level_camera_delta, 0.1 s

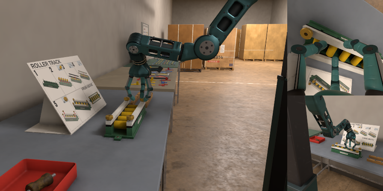R -15 247 1004, 0 100 0, -23 0 -97, 44, tips 0 -30 152, 27 15 152, -26 15 152. Base. Camera 349, 0 23 97, 100 0 0

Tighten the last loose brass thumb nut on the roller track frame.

R493500451500452500499t500500500i500500500m501500500 B500500500
